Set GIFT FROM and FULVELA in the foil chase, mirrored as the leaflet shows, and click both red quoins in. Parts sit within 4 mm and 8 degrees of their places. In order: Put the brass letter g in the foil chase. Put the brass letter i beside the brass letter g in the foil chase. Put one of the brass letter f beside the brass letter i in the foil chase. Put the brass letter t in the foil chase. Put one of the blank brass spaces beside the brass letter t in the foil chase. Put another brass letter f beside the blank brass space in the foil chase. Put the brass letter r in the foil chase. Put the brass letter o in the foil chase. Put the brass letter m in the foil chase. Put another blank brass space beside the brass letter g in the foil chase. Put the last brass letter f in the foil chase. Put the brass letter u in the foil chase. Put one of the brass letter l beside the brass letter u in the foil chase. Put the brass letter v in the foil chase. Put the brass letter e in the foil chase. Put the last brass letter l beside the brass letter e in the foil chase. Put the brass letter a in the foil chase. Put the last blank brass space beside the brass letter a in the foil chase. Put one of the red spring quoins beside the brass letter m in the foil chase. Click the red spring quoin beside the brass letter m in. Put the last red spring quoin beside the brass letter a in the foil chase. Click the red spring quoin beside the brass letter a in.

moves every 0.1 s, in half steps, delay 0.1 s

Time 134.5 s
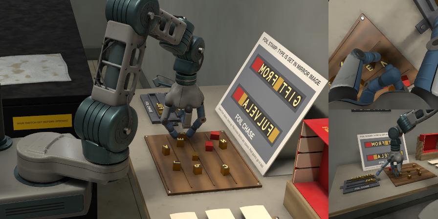C525 R518683607500600500598500522020t500480657i625500636m500520657r524500598e482581557

Rm500497500
Rt500502500m500495499
Rm500493499
Rt500503499m500491498
Rt500504498m500491497
Rm500491495
Rt500505497m500493495
hold
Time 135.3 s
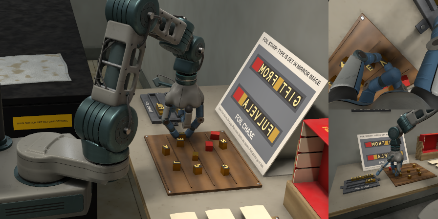C525 R518683607500600500598500522015t500481658i625500636m500516658r524500598e482581557

hold
hold
R500474500
R499452503
R494454519
R487470539
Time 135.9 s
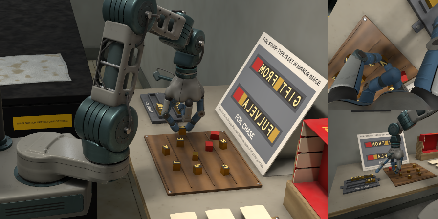C525 R518677607500600500598500522015t500482657i625500636m500516658r524500598e481580555

R479484566
R471494589
R465500606
R461500617
R461500620
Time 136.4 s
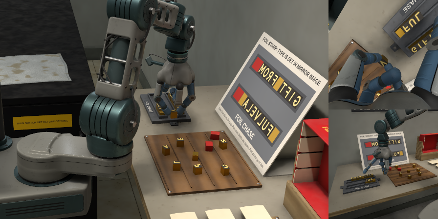C525 R511674629500600500598501522015t500482657i625500636m500516658r524500598e482581567

R461500620502502499500
R465504606
R471506589e499528569
R479506562
R487508539
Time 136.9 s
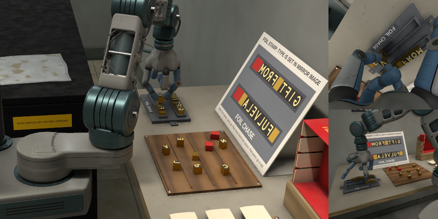C525 R502675657500600499598500521015t500482657i625500636m500516658r524500598e482587590

R494516519
R498524505
R499516498
hold
R502500499
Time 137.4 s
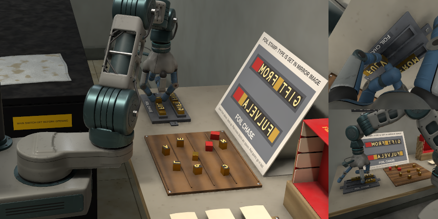C525 R501679660500600500598500521015t500482657i625500636m500516658r524500598e482590595

R502500499
hold
R499502498
R497504499
R499508498
R500510500
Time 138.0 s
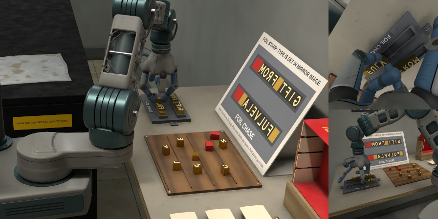C525 R501679660500600500598500521015t500482657i625500636m500516658r524500598e482590595

R501510497
R501510497
R502506495
R502502495
hold
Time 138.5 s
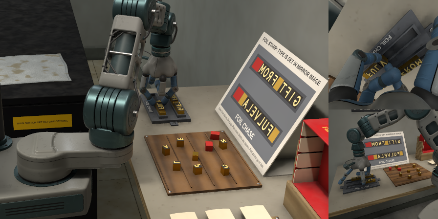C525 R501682660500600500598500521015t500482657i625500636m500516658r524500598e482590595

hold
hold
Rt500493500m500507500
Rt500489499m500508499
Rt500487499m500508499
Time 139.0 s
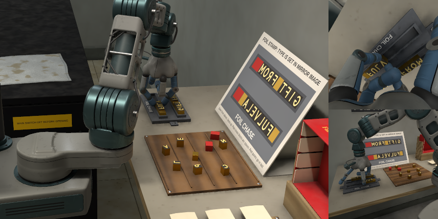C525 R501682659500600500598500521017t500480657i625500636m500517657r524500598e482590594

Rt500497500m500504500
Rt500505501m500500501
Rt500507501m500498501
Rt500505500
hold
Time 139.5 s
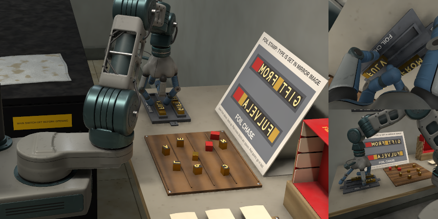C525 R501682659500600500598500521029t500475657i625500636m500523658r524500598e482590594

Rt500501500
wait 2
R500482500
R501466497
R505464484500502500500
R508476464
